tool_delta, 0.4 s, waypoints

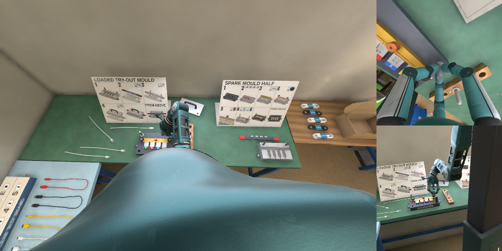R -101 800 361, 2 100 0, 95 -2 31, 7, tips 0 -11 151, 11 6 152, -10 6 151. Base. Camera 861, 0 89 46, 100 0 0

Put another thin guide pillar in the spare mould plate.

R500500503500500500493t500506497i491495495m509496495 B500500500
